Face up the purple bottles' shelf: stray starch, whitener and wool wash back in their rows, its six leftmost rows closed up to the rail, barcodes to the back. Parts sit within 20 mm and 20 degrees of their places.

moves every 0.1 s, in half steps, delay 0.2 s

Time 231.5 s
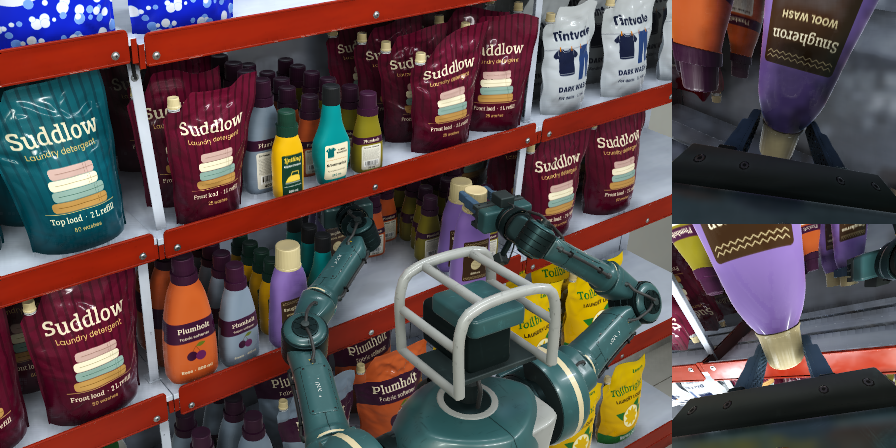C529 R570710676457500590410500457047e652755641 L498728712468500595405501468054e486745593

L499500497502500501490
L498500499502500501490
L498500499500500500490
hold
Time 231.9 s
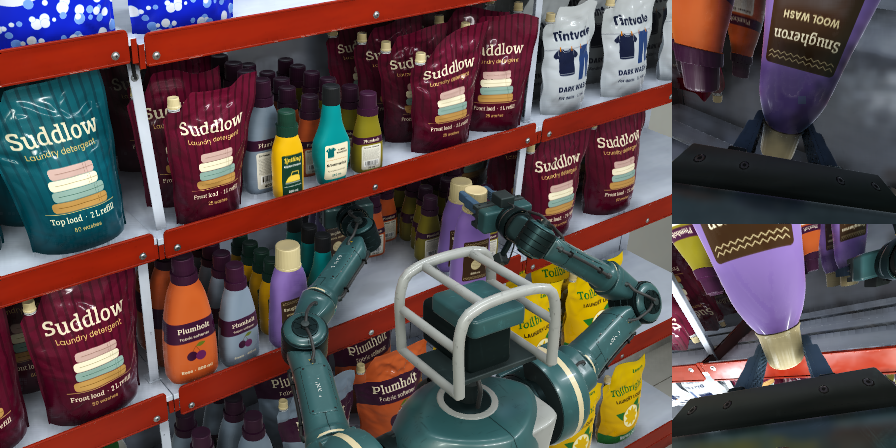C529 R570710676457500590410500457047e652755641 L498728712469500595405500469051e485745593

hold
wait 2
R490498506502498501500 L499486497
R474500513502494501500 L502472492
R452502528500490500500 L508460477e492472489
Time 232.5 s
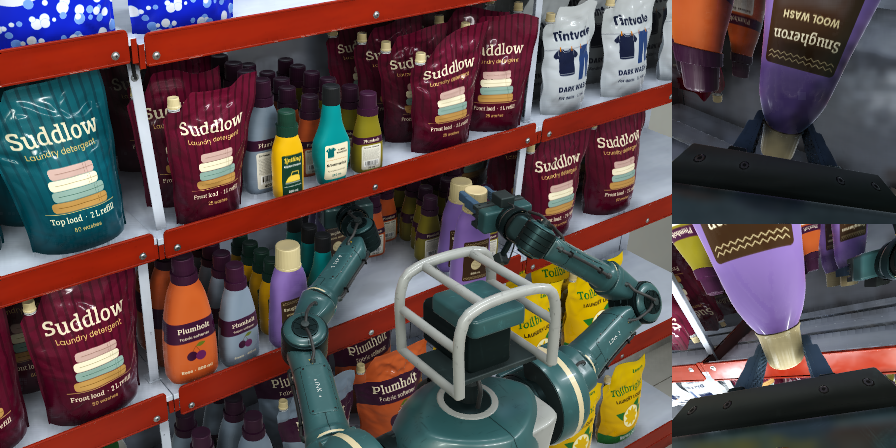C529 R570710676457500590410500457047e652755641 L498728712469500595405500469051e486745593

R436502538500486500500 L515460460
R419506547502484501500 L525474438
R417508550502484501500 L540488419
R428506543500484500500 L554494406e455478473
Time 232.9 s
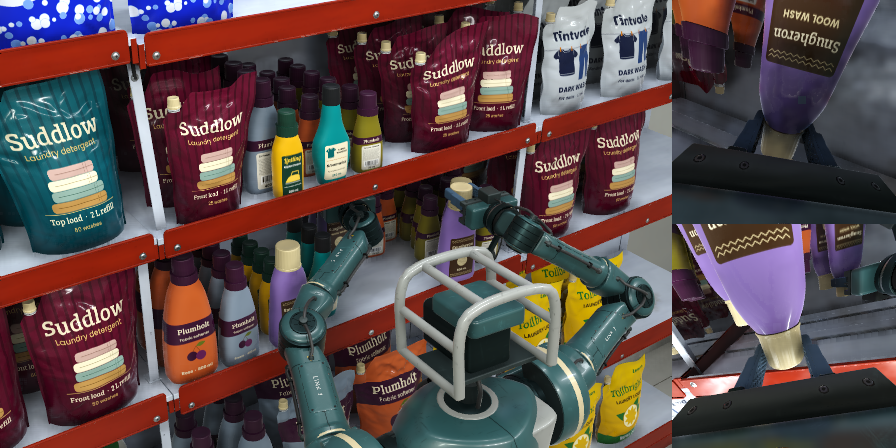C529 R558711683450500586414500450047e646753646 L500722706468501595405500468051e481740589

R444502531500488500500 L562494400
R464500519502492501500 L560496400500496500500
R477498512502496501500 L545496402501494498500
R491498504500498500500 L522494394503490499500e479476477
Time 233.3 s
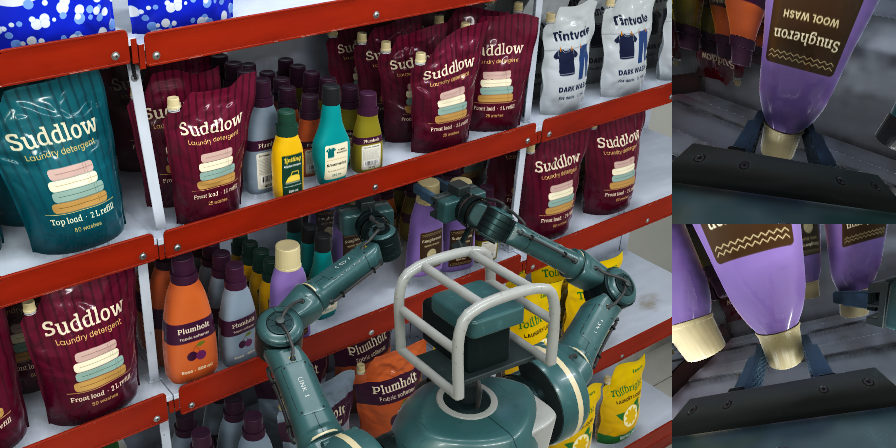C529 R544713692441500581419500441047e640753650 L511721686469500595405500469051e473736584

L501494382502486501500e474472469
L481494377502482501500e471472466
R501496498 L471494379503480499500e471476466
L465494385503480499500e473478467
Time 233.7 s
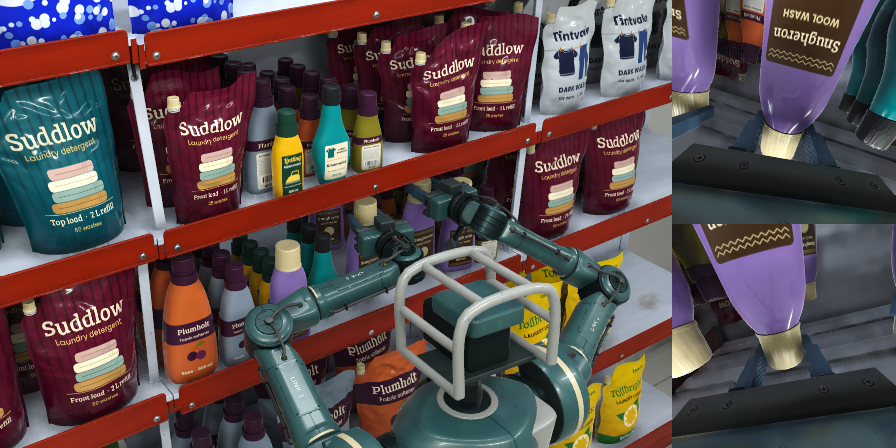C529 R542713693440500580420500440047e639753651 L514721663461501592408500461051e468731578

L467494390501480498500e478468461
L471494404501482498500e487454449
L476494423503486499500e495448447
L483496447502490501500e498460458
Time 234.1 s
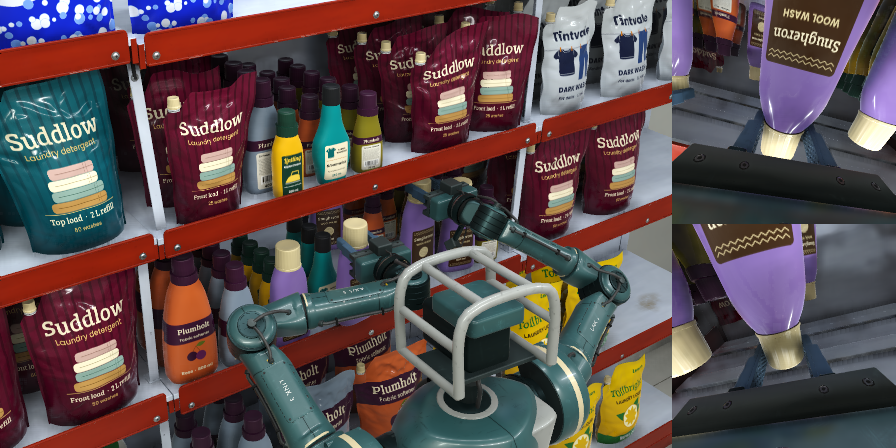C529 R542713694440500580420500440047e639753651 L507720640449501586414500449051e463724569

L491496467502494501500e501474473
L495498484e502488488
Le502496497
hold
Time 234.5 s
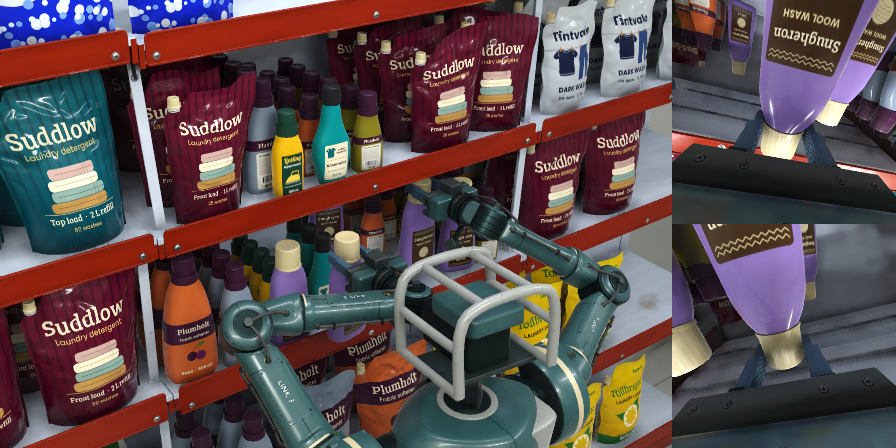C529 R542713694440500580420500440047e639753651 L504720630444500583417500444051e462718563

hold
hold
R501496498 L501496498
hold
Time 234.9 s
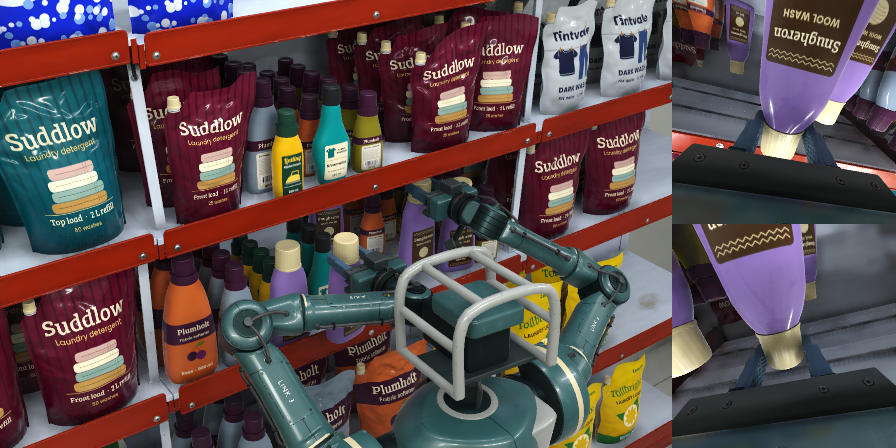C529 R542713694440500580420500440047e639753651 L504720630444500583417500444051e462718563

R500494496 L501496498
hold
hold
hold
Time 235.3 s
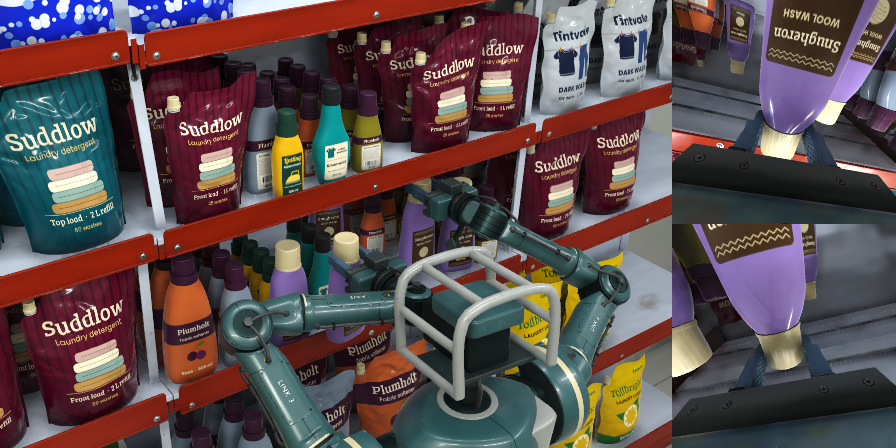C529 R542713693440500580420500440047e639753651 L504720630444500583417500444051e462718563

R495504509
R491512516
R490524517
R494532510
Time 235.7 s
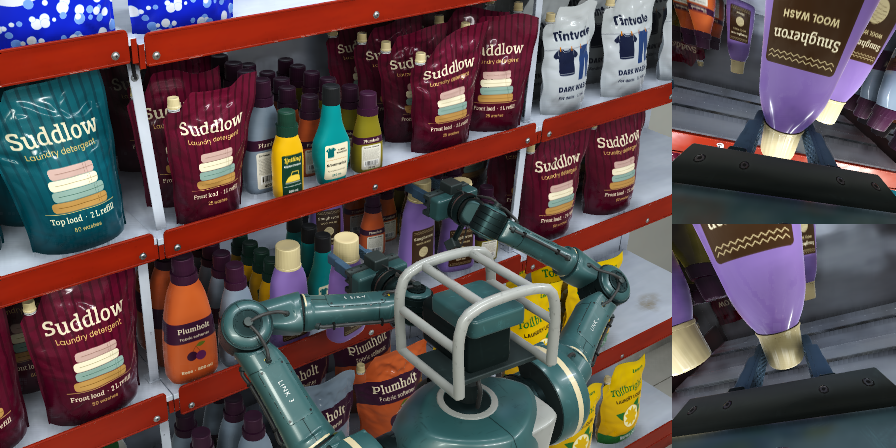C529 R541713694440500580420500440047e638753651 L504720630444500583417500444051e462718563

R498528503
R500516500
R501504498
R499502497500498500527
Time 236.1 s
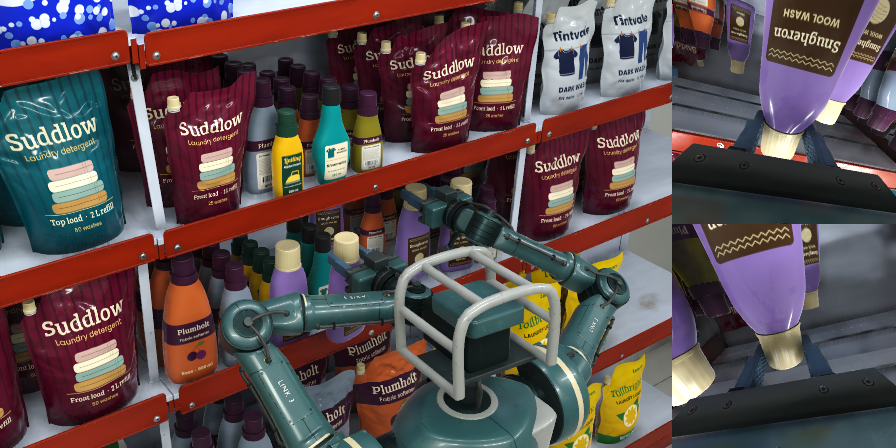C529 R540720697440500580420500440047e639756651 L504720630444500583417500444051e462718563

R500502500
hold
hold
hold
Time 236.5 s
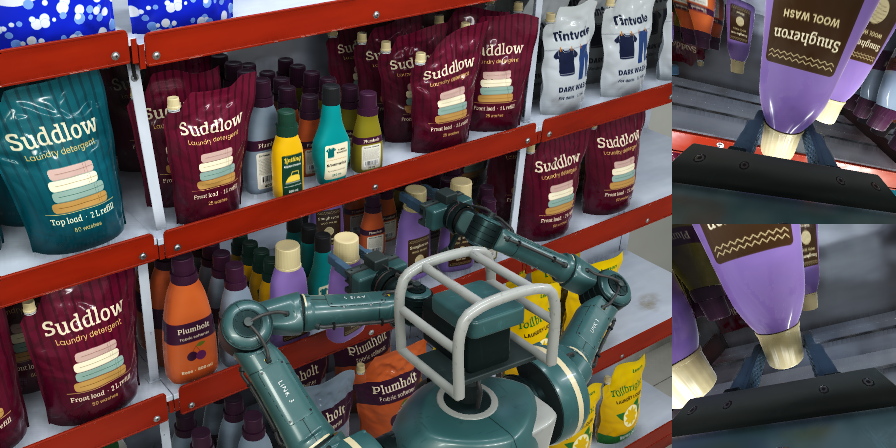C529 R540720697440499580420500440063e640756651 L504720629444500583417500444051e462718563

hold
hold
hold
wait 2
R500500500
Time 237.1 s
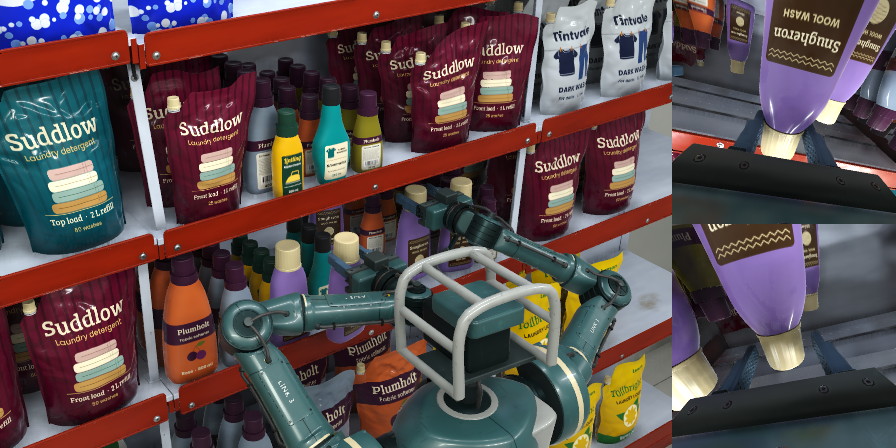C529 R540720697440500580420500440074e640756651 L504720630444500583417500444051e462718563

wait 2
R510500485 L489496491500498500500e495488481
R519500469 L474496481e487480458
R524498452500502500500 L458496468e474476435
R515500440 L452498462e470478422
R487498433500502500500e486480504 L460496469e477484435
